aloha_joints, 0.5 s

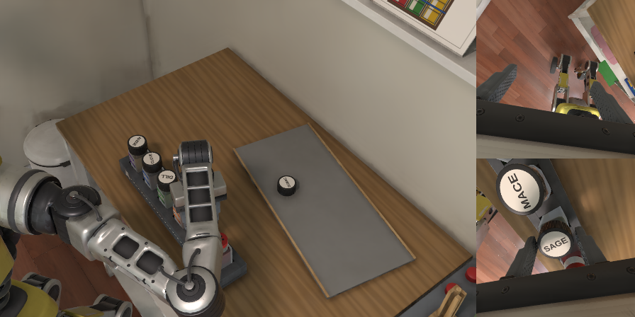R joints 85 113 -73 138 -79 97 167, 217 -400 936, 0 0 -100, 61 -79 0, 57. L joints -12 139 42 98 141 -99 37, 348 249 1169, 0 0 -100, 0 -100 0, 110. Torso joints 337. Base. Camera -479 -719 1973, 64 21 -74, 31 -95 0
[-0.218, 2.425, 0.734, 1.712, 2.460, -1.734, 0.646, 1.00, 1.477, 1.981, -1.266, 2.400, -1.383, 1.687, 2.919, 0.52, 0.337, 0.000, 0.000, 0.000]

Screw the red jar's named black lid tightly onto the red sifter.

[-0.218, 2.426, 0.734, 1.711, 2.460, -1.735, 0.645, 1.00, 1.428, 1.820, -1.103, 2.174, -1.349, 1.819, 2.588, 0.52, 0.337, 0.000, 0.000, 0.000]
